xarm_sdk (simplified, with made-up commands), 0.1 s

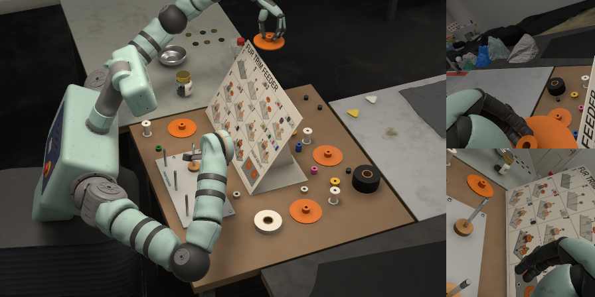R 482 -120 138, 0 0 -100, 35 94 0, 54, tips 12 6 104, 18 72 106, 4 73 105. L 669 238 320, -15 -31 -94, -90 43 0, 16, tips 13 -24 104, 18 -52 105, 3 -53 105. Base. Camera 331 -1410 1428, 9 73 -68, 99 -12 0
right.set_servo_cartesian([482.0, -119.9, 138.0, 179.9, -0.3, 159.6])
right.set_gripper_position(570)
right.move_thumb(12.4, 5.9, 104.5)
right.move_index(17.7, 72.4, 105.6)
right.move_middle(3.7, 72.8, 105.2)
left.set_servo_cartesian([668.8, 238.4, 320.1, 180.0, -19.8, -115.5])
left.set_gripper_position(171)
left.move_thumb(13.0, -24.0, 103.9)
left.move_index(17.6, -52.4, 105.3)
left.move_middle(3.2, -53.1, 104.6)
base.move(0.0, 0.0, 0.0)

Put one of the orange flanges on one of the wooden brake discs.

right.set_servo_cartesian([481.8, -120.1, 138.1, 180.0, -0.3, 159.6])
right.move_thumb(12.5, 5.6, 104.5)
right.move_index(17.7, 72.4, 105.5)
right.move_middle(3.8, 73.0, 105.2)
left.set_servo_cartesian([635.6, 208.8, 330.0, 179.9, -19.9, -117.4])
left.set_gripper_position(13)
left.move_thumb(14.0, -35.0, 100.9)
left.move_index(17.8, -45.4, 103.1)
left.move_middle(3.5, -50.0, 103.5)
base.move(0.0, -0.1, 0.0)
